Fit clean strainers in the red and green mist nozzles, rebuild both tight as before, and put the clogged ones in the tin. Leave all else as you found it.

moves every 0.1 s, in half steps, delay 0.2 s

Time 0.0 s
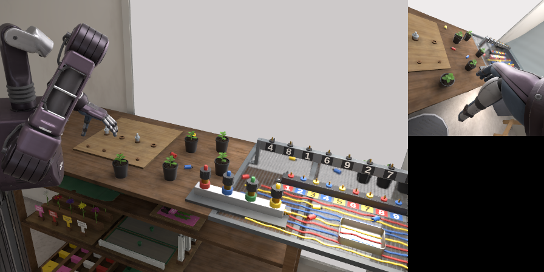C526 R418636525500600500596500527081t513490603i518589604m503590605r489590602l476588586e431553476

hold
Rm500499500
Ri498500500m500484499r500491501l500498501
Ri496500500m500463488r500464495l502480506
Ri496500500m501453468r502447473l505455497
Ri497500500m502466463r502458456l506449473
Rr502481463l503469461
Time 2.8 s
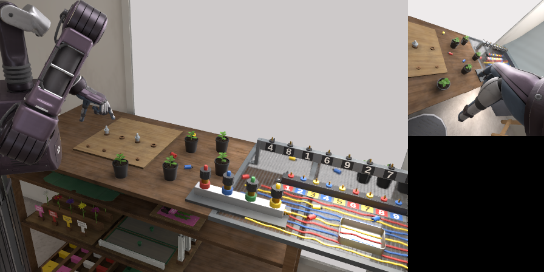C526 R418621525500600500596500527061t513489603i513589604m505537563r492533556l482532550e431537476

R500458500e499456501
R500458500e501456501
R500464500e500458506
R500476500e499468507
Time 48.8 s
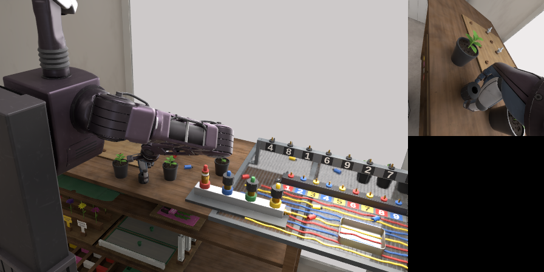C526 R453682534500600500461500592031t513509605i512569606m505537561r492534553l482533548e515614478

R531412488l500500501
R554416480500502500500
R570424474500502500500
R583436470500504500500e540426422
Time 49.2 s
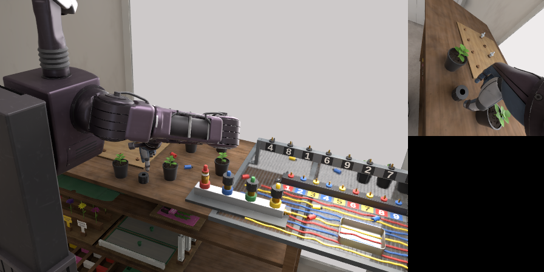C526 R457666533500600500462500592030t513510605i512569606m505537562r492534556l482533550e521602473

R590448468
R593456468499502499500
R596462465499502499500
R597470467500504500500
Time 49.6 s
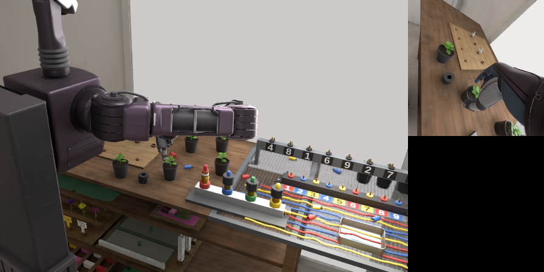C526 R475654526500600500463499593030t513510605i512569606m505537562r492534556l482533550e528588455

R599480465500504500500
R602488465
R590508468499502499500
R568538477499502499500
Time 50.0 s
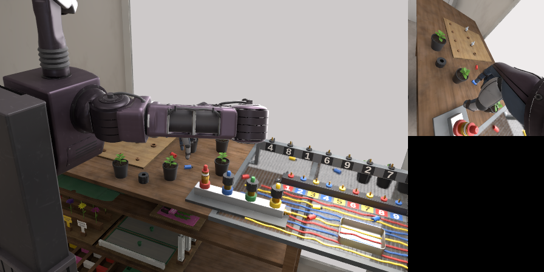C526 R496648519500600500466499594030t513510605i512569606m505537562r492534556l482533550e529584437

R539554486
R517552494e501510504
R501536499
hold
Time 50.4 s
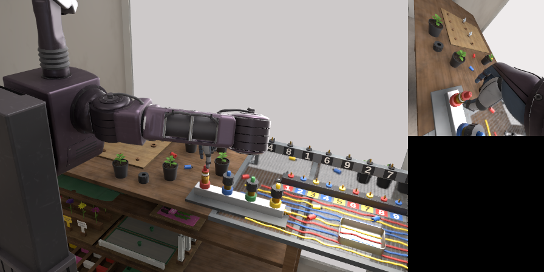C526 R509656514500600500467500594030t513510605i512569606m505537562r492534556l482533550e529586433

hold
hold
hold
hold
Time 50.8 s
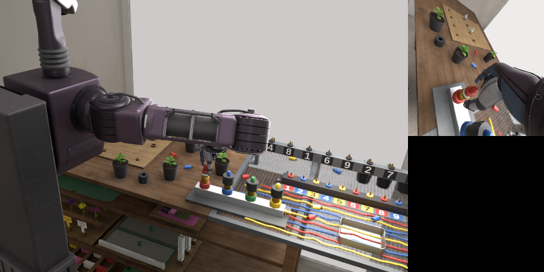C526 R509659514500600500467500594030t513510605i512569606m505537562r492534556l482533550e529586434

hold
Rt500505500i500495500
hold
Ri500495500
Rt500504500i500494500
Rt500505500i500494500
Ri500494500
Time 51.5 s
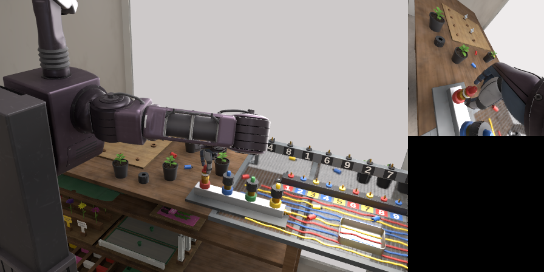C526 R509659514500600500467500594022t513515605i512563606m506537562r492534556l482533550e529586434

Rt500505500i500493500
Rt500505500i501493500
Rt500506500i501493500
Rt500505500i501493500
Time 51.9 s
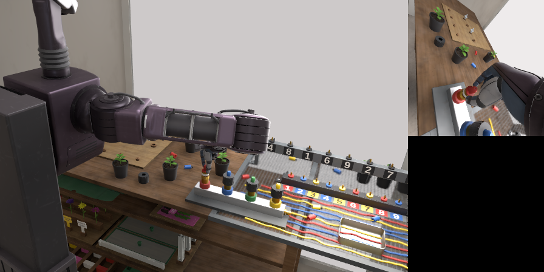C526 R509659514500600500467500594012t513521605i513554606m506537562r492534556l482533550e529586434

Rt500506500i501493500
Rt500506500i501493500
Rt500503499i500495499
Rt500507497i501491496m500500498r500500498l500500498
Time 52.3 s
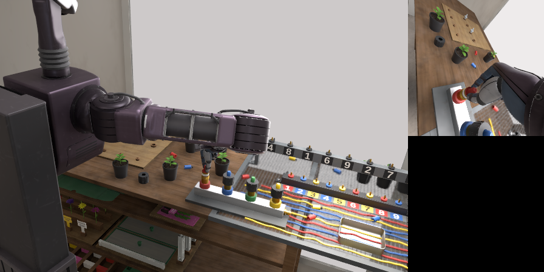C526 R509659514500600500467500594004t513526605i514549607m506537562r492534556l482533550e529586434

R497498500t501508497i502490496m500500497l501500498
R497484500t501509497r500500497l501500498
R497466506500502500500i501492497m500500497l501500498
R497458531500510500500r500500498
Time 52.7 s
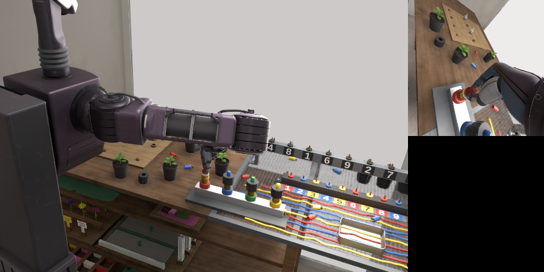C526 R509658514500600500467500594004t513526605i514548606m506537560r492534554l482533548e529586434

R495464562500518500500t501508498m500500497r500500498l500500498
R494482589500524500500
R495502602500526500500m500500497r500500498l500500498
R495518605500526500500e494508603
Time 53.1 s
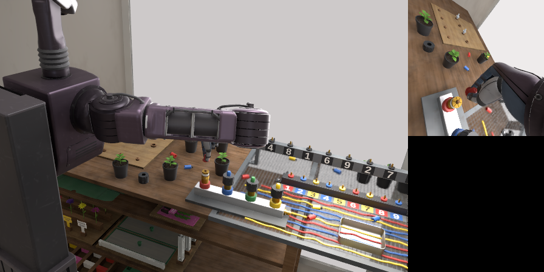C526 R508651525500600500477500597004t513526604i513548606m506537556r492534551l482533546e529584442

R495528602501526499500
R494536598501526499500r500501499l500501499
R495542596501528499500
R495548593501528499500
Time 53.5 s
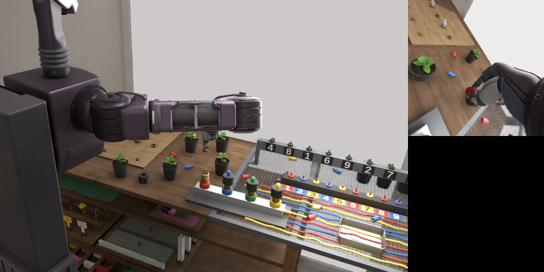C526 R508656546499600500496500600004t513526604i513548606m506537555r492534550l482533545e527587463

R495556591501526499500r500501499l500501499
R494568581501526499500e450550585
R496578569501526499500
R498580548501524499500
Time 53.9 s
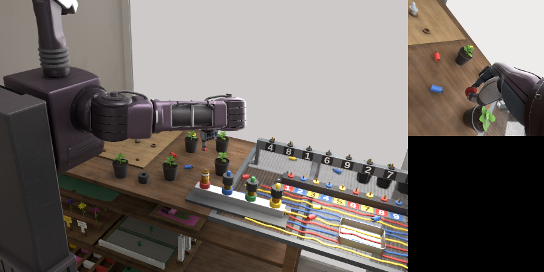C526 R508670566499600500517501599004t513526604i513548606m506537555r492535549l482535544e518596482

R497580528501522499500
R497564511501514499500
R499546501
R500522497
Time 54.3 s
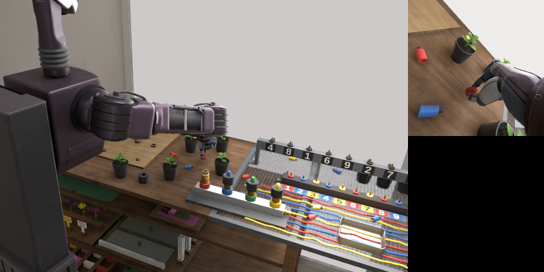C526 R507683572499600500529500596004t513526604i513548606m506537555r492535548l482535543e509608490

R499508499
hold
hold
hold
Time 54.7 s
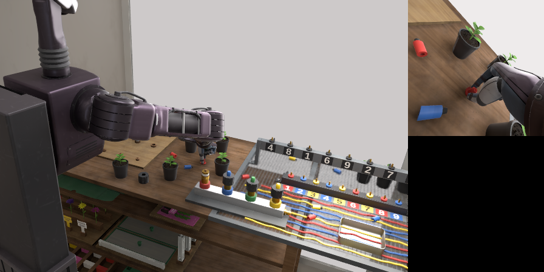C526 R508686572500600500529500596004t513526604i513548606m506537555r492535548l482535543e508610491

Rt501504499i501496499
Rt501500500i500499500
Rt500498500i500502500
Rt500496500i500504500
Rt499490500i499513499m500500502r500500502l500500501
Rt500489500i499515499m500498503r500499504l500499503
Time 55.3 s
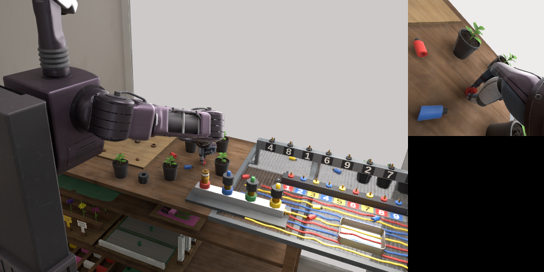C526 R508686572500600500529500596007t513523605i513550606m506537554r492535548l482535543e508610491

Rt500494500i499510500m500498504
Rt500499500m500500505r499500503l501498503
Rm500501504r500500502l501499503
Rm500501503r500500502
